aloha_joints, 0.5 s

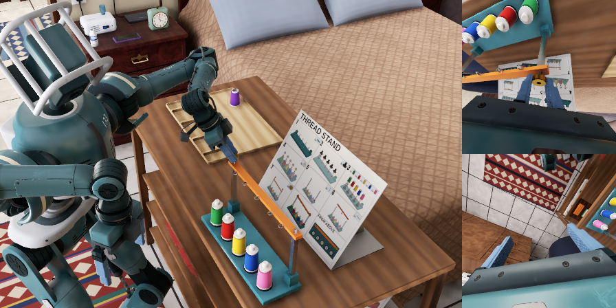R joints -21 137 34 99 -46 87 -149, 415 -290 368, 0 0 -100, 0 100 0, 110. L joints 98 69 -85 139 71 -97 91, 390 281 237, 45 21 -87, -41 91 0, 27. Torso joints 369. Base. Camera 953 -899 1220, -35 72 -60, 90 43 0
[1.705, 1.210, -1.483, 2.425, 1.240, -1.702, 1.584, 0.24, -0.362, 2.396, 0.588, 1.729, -0.811, 1.519, -2.606, 1.00, 0.369, 0.000, 0.000, 0.000]

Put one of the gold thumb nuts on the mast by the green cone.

[1.687, 1.213, -1.490, 2.429, 1.219, -1.690, 1.588, 0.00, -0.362, 2.397, 0.588, 1.729, -0.811, 1.519, -2.606, 1.00, 0.369, 0.000, 0.000, 0.000]
